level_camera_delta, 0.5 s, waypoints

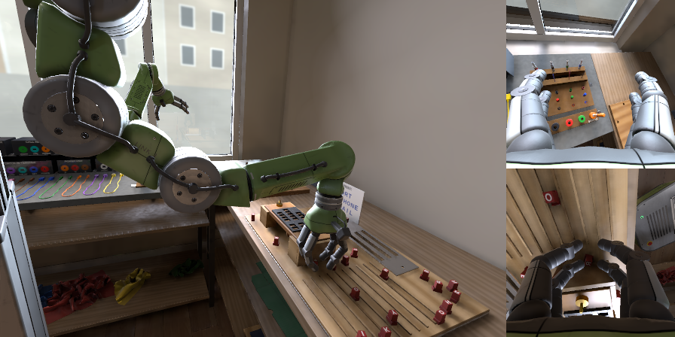R 184 369 498, 0 100 0, -98 0 -19, 21, tips 18 -19 146, 18 19 147, -18 18 147, -18 -18 147. L -397 73 1200, 10 62 78, 96 -26 8, 126, tips 18 74 147, 18 -74 147, -18 -74 147, -18 74 147. Base. Camera 425, 1 27 96, 100 -5 0

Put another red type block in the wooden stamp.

R561500516500425500501t500500500i500500500m500500500r500500500 L501500500500500500500 B499500500
